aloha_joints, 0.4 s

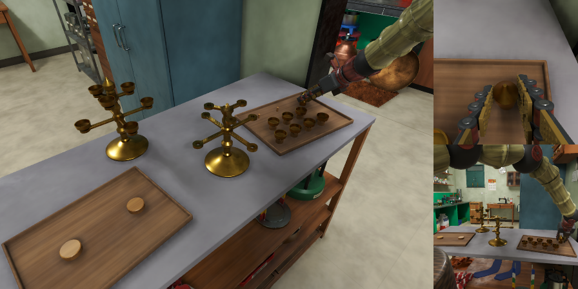R joints 51 67 10 53 66 31 83, 714 -630 844, 69 -9 -72, -13 -99 0, 31. Torso joints 261. Camera 260 232 1348, 59 -51 -63, -67 -74 -2
[0.887, 1.172, 0.181, 0.927, 1.154, 0.548, 1.449, 0.23, 0.261]

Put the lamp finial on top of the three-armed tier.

[0.886, 1.165, 0.179, 0.932, 1.147, 0.548, 1.456, 0.00, 0.261]
